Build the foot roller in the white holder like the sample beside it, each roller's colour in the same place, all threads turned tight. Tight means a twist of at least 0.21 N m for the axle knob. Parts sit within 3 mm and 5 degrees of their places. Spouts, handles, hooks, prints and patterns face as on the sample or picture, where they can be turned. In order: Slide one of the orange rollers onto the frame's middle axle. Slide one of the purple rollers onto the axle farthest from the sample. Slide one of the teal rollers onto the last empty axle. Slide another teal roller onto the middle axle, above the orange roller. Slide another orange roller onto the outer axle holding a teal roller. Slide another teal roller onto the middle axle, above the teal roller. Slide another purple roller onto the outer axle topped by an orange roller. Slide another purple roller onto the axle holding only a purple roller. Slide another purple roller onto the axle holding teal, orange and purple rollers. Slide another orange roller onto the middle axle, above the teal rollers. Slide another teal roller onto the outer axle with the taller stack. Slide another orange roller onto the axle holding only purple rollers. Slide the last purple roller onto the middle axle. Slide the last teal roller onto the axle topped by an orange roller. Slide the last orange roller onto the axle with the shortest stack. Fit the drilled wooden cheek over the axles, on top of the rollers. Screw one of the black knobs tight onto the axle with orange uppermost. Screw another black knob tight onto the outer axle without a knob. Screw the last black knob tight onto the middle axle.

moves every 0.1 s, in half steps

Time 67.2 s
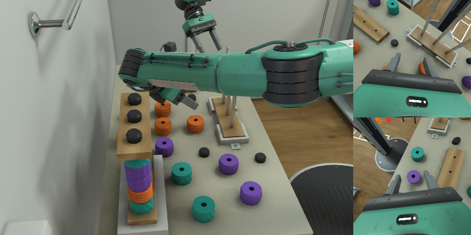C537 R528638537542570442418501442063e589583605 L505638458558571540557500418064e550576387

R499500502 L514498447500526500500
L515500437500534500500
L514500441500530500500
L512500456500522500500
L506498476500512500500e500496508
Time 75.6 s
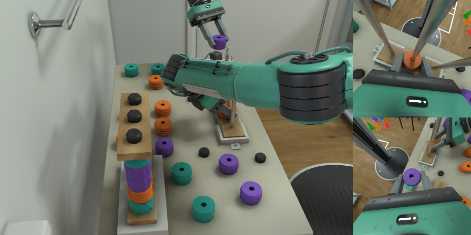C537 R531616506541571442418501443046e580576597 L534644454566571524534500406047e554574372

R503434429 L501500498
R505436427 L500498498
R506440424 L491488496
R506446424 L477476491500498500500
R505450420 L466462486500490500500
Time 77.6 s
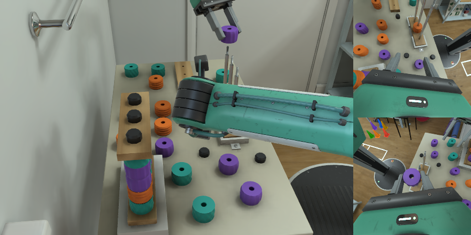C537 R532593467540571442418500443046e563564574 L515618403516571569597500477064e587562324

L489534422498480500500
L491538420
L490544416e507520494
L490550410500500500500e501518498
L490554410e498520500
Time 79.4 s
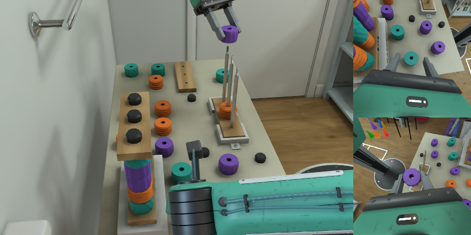C537 R532593468540571442418500443046e564564574 L511638368512571570599500483064e593571320

hold
hold
R502510501 L503506505
R502522501 L504518509
R501530504 L504534516
R501530504 L505544519
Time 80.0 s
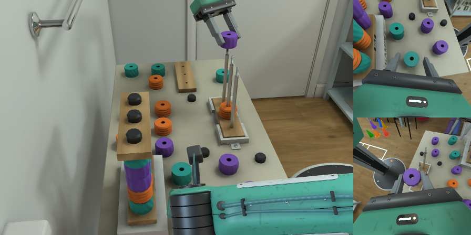C537 R532597468541571442418500443046e564567574 L511642370512571570599500483064e592573320

R502534501 L506538517
R502534501 L505526511
R502526501 L501514506500500500500e488504509
R502516501 L503508503e488498509
Le489498507
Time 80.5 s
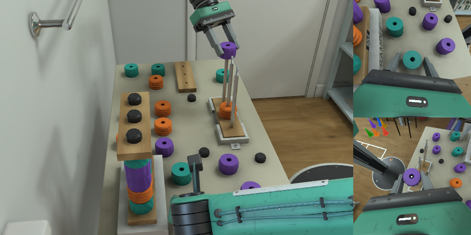C537 R532605468541571442418500443046e564570575 L512649372512571570599500483064e591575322

R502500501 L502498501
hold
L500496502500500500460
L502498501500500500460
L502498501500500500460
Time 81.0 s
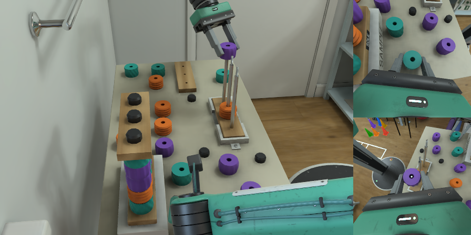C537 R532605468541571442418500443046e564571575 L512649372512571570599500483048e591575322

L502498501500500500490
L502498501500500500490
L502498501498500500490
hold
L502498501500500500500
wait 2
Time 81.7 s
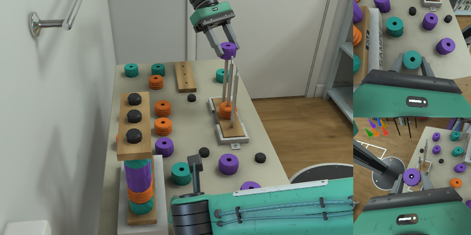C537 R532605468541571442418500443046e564571575 L512649372512571570599500483048e591575322

hold
R502512501 L502488501
R502532501 L503474503
R502562501 L506458515
R503584503 L509448529
R503600503e501546496 L514442540
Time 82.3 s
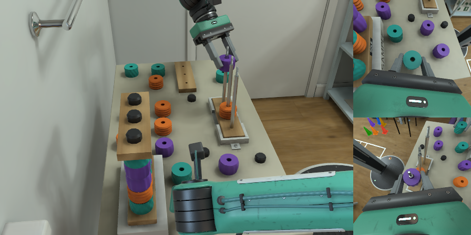C537 R532617468541571442418501443046e564577575 L513642375512571570599500483048e592572320

R500604502 L517438545
R502602501 L521438551
R502596501 L520438557e502474500
R501572504 L521440559
R503546503 L521440559
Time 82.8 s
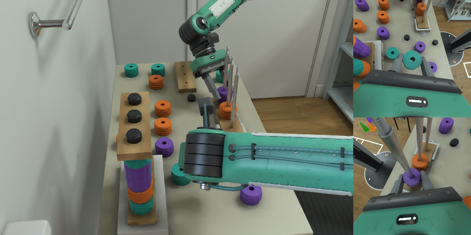C537 R532642468541571443418501442046e565589573 L517627388512571569599500483048e595566319

R500522502 L523440558
R502508501502500501518 L523440558
R502502501 L523442558
R501502504 L521444561e492474508
R491498515500502500500 L522444563
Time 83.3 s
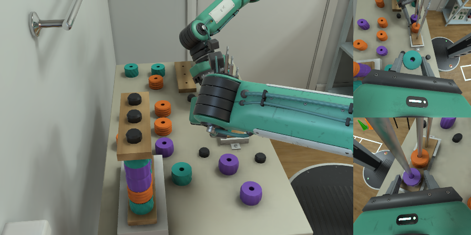C537 R532646468540572443418501442064e565590572 L522613403512571569599500483048e595560319

R481496531500504500500 L524446564
R461496553502510501500 L524448566
R441494572505516505500 L524450566
R430490583508520506500e511476528 L524454566
R427490588510522506500 L525458570
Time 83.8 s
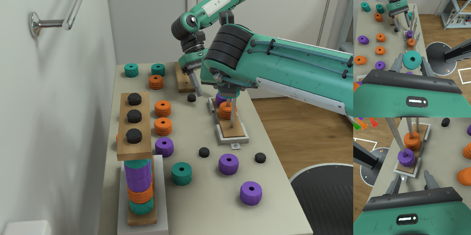C537 R520645483533574442413500451064e568588579 L527600420512571569599500483048e592555322

R424488586509524504500 L525462570e475472525
R424490586509524504500 L525468570
R422488585509524504500 L523474567
R422488585511522503500 L521480559
R424490585511522503500 L517488545
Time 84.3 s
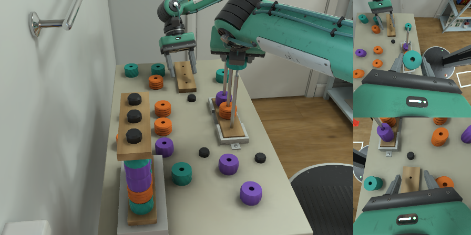C537 R500642505518580443404501471064e569583583 L533593437512571569599500483048e587549328

R423488583511522503500 L513494530
R425488582509522504500 L508496515
R430488575509522502500
R448492558507518502500e485488479 L502498501
R466494537507510502500
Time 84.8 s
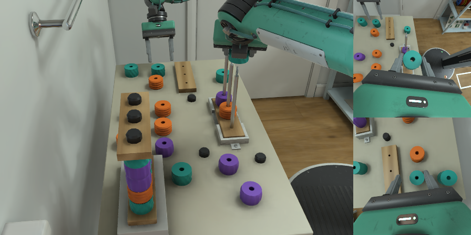C537 R482639525506585447401501489064e567580580 L534592441512571570599500483048e585548329

R486496518504504501500
L504498499
hold
R502498500
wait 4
R504498499 L502500500
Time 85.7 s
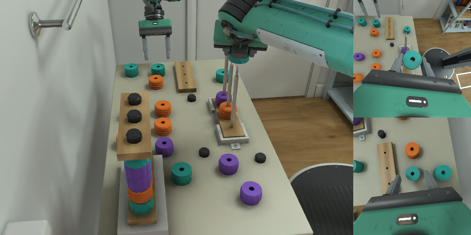C537 R479639527505586449400500491064e566579578 L534592441512571570599500483048e585548329

hold
hold
hold
R501506498 L502508500
R503518495 L502518500
R503534489 L502526500
